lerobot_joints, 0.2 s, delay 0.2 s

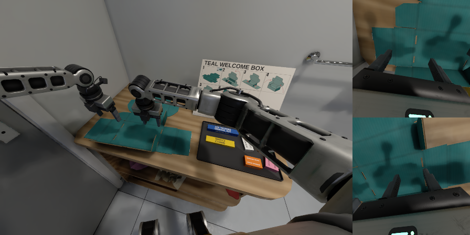R joints 72 -1 -79 66 61 -91 84, 501 48 78, 13 -3 -99, -33 -94 -2, 57. L joints 99 39 -115 79 98 -66 11, 545 241 106, 11 -2 -99, -46 -89 -3, 93. Torso joints 397. Base. Head -8 46. Camera 120 -12 491, 69 -10 -72, -14 -99 0
{"right_j1.pos": 71.5, "right_j2.pos": -0.9, "right_j3.pos": -79.0, "right_j4.pos": 65.9, "right_j5.pos": 61.0, "right_j6.pos": -90.6, "right_j7.pos": 84.0, "right_grip.pos": 52, "left_j1.pos": 98.7, "left_j2.pos": 39.1, "left_j3.pos": -115.3, "left_j4.pos": 79.2, "left_j5.pos": 97.9, "left_j6.pos": -66.1, "left_j7.pos": 10.6, "left_grip.pos": 84, "t1.pos": 396.9, "forward.pos": 0.0, "left.pos": 0.0, "turn_left.pos": 0.0, "pan.pos": -8.3, "tilt.pos": 45.8}

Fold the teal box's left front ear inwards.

{"right_j1.pos": 66.7, "right_j2.pos": -5.5, "right_j3.pos": -83.2, "right_j4.pos": 57.0, "right_j5.pos": 58.1, "right_j6.pos": -83.8, "right_j7.pos": 82.4, "right_grip.pos": 55, "left_j1.pos": 102.6, "left_j2.pos": 45.9, "left_j3.pos": -117.6, "left_j4.pos": 91.1, "left_j5.pos": 92.5, "left_j6.pos": -73.3, "left_j7.pos": -14.9, "left_grip.pos": 72, "t1.pos": 397.4, "forward.pos": 0.1, "left.pos": 0.0, "turn_left.pos": 0.0, "pan.pos": -8.4, "tilt.pos": 45.6}
